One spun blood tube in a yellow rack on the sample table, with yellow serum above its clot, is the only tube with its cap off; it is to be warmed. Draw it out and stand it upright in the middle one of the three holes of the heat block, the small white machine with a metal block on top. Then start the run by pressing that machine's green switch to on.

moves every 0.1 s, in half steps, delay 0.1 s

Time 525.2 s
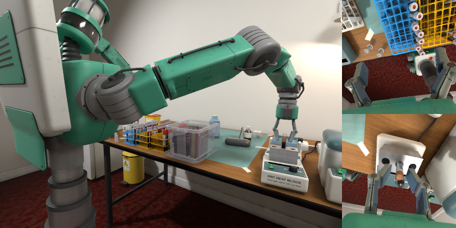C508 R616548427498600496588500452032e555472373 L439537535500600500581500442116e388432487

hold
hold
hold
R496480499
R496464499
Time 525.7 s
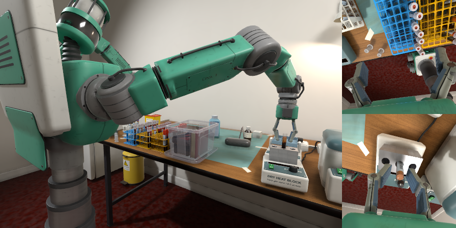C508 R616548427498600496588500452032e555472373 L439537535500600500581500442116e388432487

R493446493
R488442481500500500497
R472460456504500498500
R454490437505500497481e493478400
R437526438505500497500
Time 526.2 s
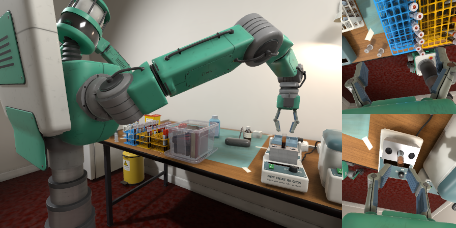C508 R613537420499600498588500452032e552464359 L439537535500600500581500442116e388432487

R432554456503500500468
R439566472
R452564481
R467558486
R480554490
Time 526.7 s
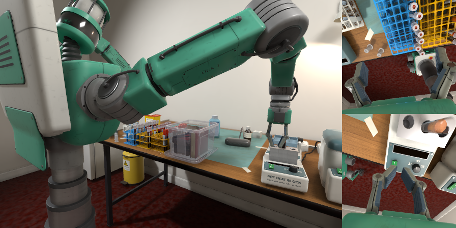C508 R598553411500600500588500453000e552466347 L439537535500600500582500442116e388432487

R490544496e512524508
R496534499
R496516499
hold
hold
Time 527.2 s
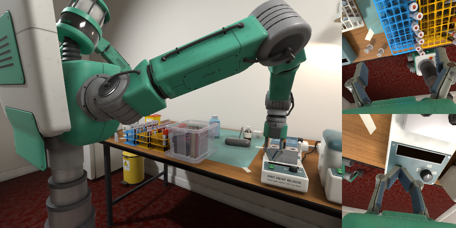C508 R597562410499600500588501453000e553469347 L439537535500600500581500442116e388432487

R499496499
hold
R497500500
R497504500
R499508501
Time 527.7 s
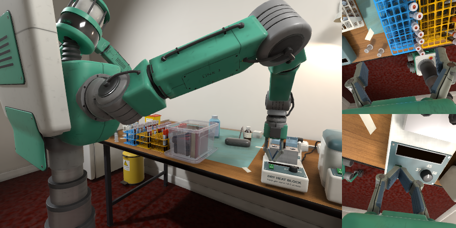C508 R597563410499600500588501452000e553469347 L439537535500600500581500442116e388432487

R499508501
R497506503
R497506500
R497508500
R499508499
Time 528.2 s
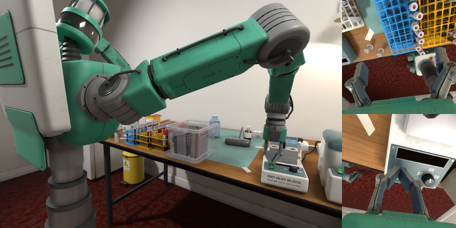C508 R597566411499600500588501453000e554470349 L439537535500600500581500442116e388432487

R497508500
R497510497
R497514497
R497516497
R499496499
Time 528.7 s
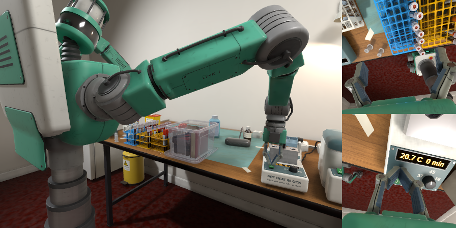C508 R597567411500600500588500453000e555471350 L438536535500600500581500442116e389432487

hold
R497498497
hold
hold
hold
